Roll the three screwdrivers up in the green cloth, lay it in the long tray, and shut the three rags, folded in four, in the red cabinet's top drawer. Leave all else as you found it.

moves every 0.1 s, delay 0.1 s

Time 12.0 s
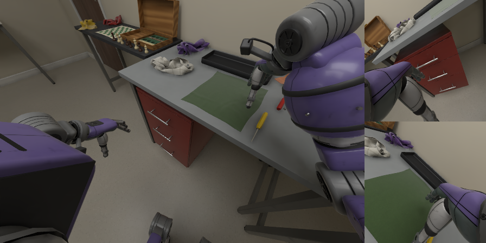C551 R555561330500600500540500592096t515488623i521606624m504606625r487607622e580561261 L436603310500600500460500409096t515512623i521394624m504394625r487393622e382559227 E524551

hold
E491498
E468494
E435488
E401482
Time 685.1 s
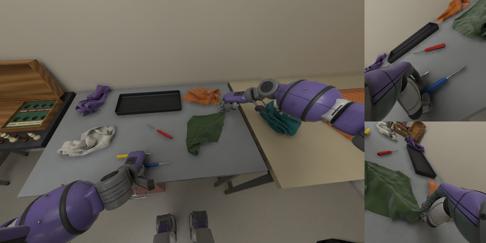C555 R557623354494600504417493555000t517546621i523556626m506551623r490543556e607552276 L458634286501600500512500401003t518467607i518442608m507455563r490458556e394580225 E495555

Lt500501500i500499500
hold
Lt500503500i499498500
Lt500503500i499497500
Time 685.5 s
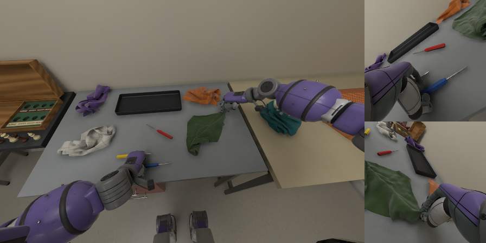C555 R557623354494600504417493555000t517546621i523557626m506551623r490543556e607552276 L458634286501600500512500401004t518468607i518441608m507455563r490458556e394580225 E495555

Lt500506500i499493500m500500502r500501501
Lt499506501i499492499m500501506r500501505
Lt499504500m500502507r500501505
Lm500501507r500501506
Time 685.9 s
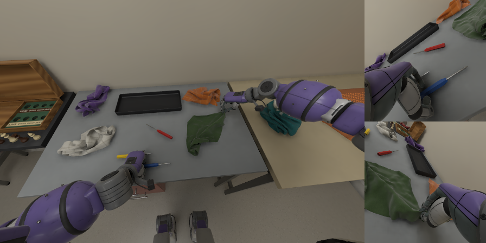C555 R557623354494600504417493555000t517546621i523556626m506551623r490543556e607552276 L458634286501600500512500401015t517475607i517433608m507456567r490459559e394580225 E495555

Lt500500499m500500505r500501505
hold
Lm500499502r500500502
hold
hold
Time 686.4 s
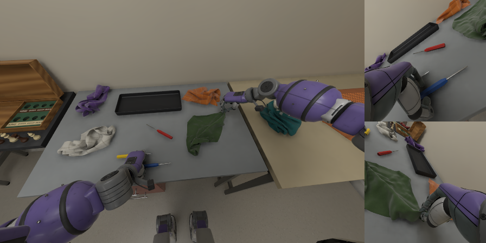C555 R557623354494600504417493555000t517546621i523556626m506551623r490543556e607552276 L458634286501600500512500401016t517475606i517431607m507456574r490460566e394580225 E495555

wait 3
L500495500
L500490500
L500486502
L500484504500502501500e496495509
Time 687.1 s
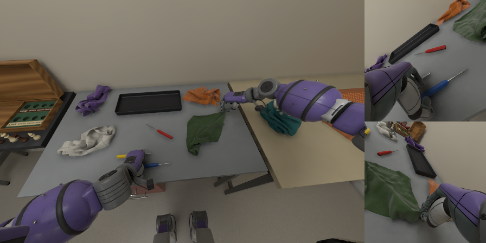C555 R557623354494600504417493555000t517546621i523556626m506551623r490543556e607552276 L458631286501600500512500401016t517475606i517431607m507456574r490460566e394580226 E495555

L501484512500506500500
L502486522500511500500
L504486529500513500500
L506485531500514500500
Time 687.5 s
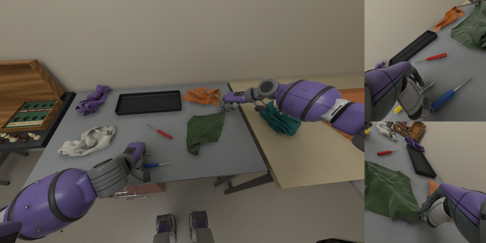C555 R557623354494600504417493555000t517546621i523556626m506551623r490543556e606552277 L459625293500600500501500400016t517475606i517431607m507456574r490460566e392577231 E495555

L509483530500515500500
L510482528500517500500
L512482527500518499500
L514483527500517499500
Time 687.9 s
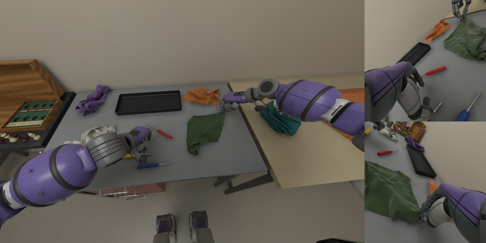C555 R557623354494600504417493555000t517546621i523557626m506551623r490543556e606552276 L463618305500600500478500403016t517475606i517431607m507456574r490460566e392574241 E495555

L516484528500517500500
L516487527500517500500
L516492526500517500500
L516497526500517499500
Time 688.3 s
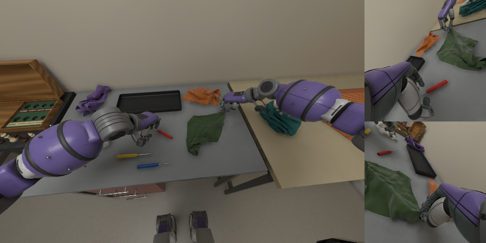C555 R557623354494600504417493555000t517546621i523557626m506551623r490543556e606552276 L470612316500600500454500411016t517475606i517431607m507456574r490460566e395572253 E495555

L516499526500518499500
L516500525501518500500
L517500524501517500500
L518500524500516500500
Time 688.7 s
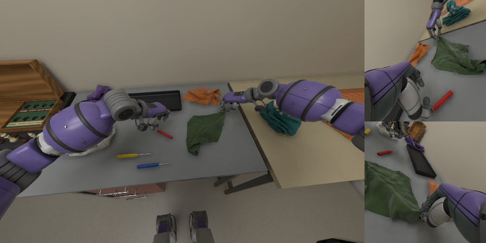C555 R557623354494600504417493555000t517546621i523557626m506551623r490543556e606552276 L477612327500600500432500426016t517475606i517431607m507456574r490460566e400571263 E495555

L518499525500517499500
L518500524500517499500
L515500519501514500500
L512500513501510500500
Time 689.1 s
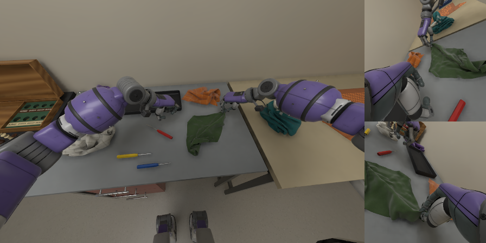C555 R557623354494600504417493555000t517546621i523557626m506551623r490543556e606552276 L484612337500600499417500445016t517475606i517431607m507456574r490460566e409569274 E495555

R500500500 L506500507
L501500502500501500500
L500500500
hold
hold
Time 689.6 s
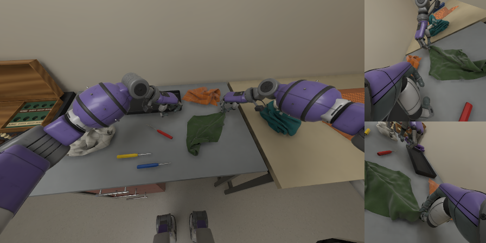C555 R557623354494600504417493555000t517546621i523557626m506551623r490543556e606552277 L487612340500600500413500450016t517475606i517431607m507456574r490460566e413568277 E495555

hold
Lt500500502i500499503m500500501
Lt501505509i500492511m499500512
Lt502518517i502478517m498490532
Lt499530515i503469513m499461546
Lt499528507i506475504m501441535
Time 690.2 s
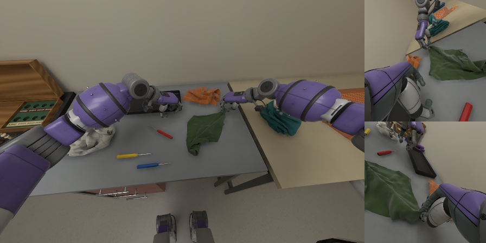C555 R557623354494600504417493555000t517546621i523556626m506551623r490543556e606552277 L487612340500600500413500450029t518482617i517420620m506456590r490460566e413568277 E495555

Lt497518500i505488499m502457517
Lt498508498i504496499m501476501
Lm500490499
hold
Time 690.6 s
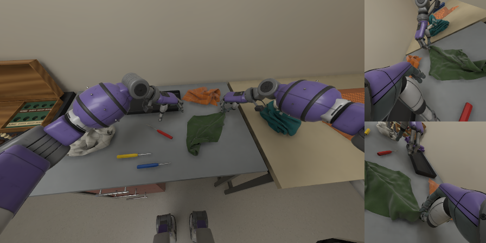C555 R557623354494600504417493555000t517546621i523557626m506551623r490543556e606552277 L487612340500600500413500450096t516511623i523395625m506400626r490460566e413568277 E495555

hold
hold
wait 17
R499500501 B499498500
R497500501 B499497500
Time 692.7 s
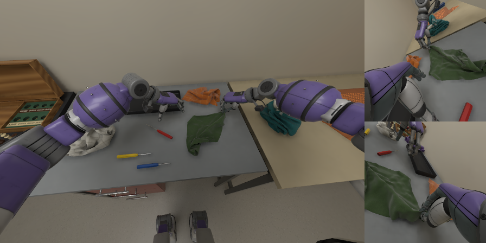C555 R557623354494600504417493555000t517546621i523557626m506551623r490543556e606552277 L487612340500600500413500450096t515512623i524394624m506394625r490460566e413568277 E495555

R496500502 B498496500
R495500502 B497495500
R493500503 B496493500
R492500503 B496492500
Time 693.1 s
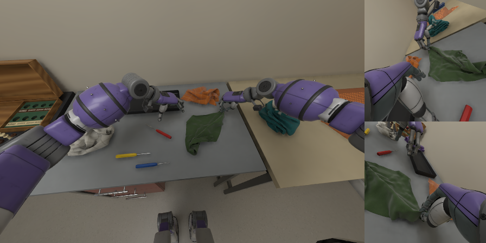C555 R555623355494600504417493555000t517546621i523556626m506551623r490543556e606552277 L487612340500600500413500450096t515512623i524394624m506394625r490460566e413568277 E495555

R491500504 B495491500
R490500505 B495490500
R488500505 B494488501
R488500505 B494488501
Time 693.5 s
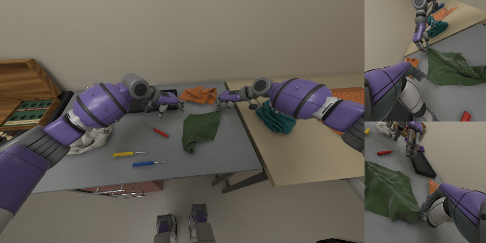C555 R551623356494600504417493555000t517546621i523556626m506551623r490543556e603553280 L487612340500600500413500450096t515512623i524394624m506394625r490460566e413568277 E495555

R487500506 B493487500
R486500506 B493486500
R486500506 B493486500
R486500506 B492486500
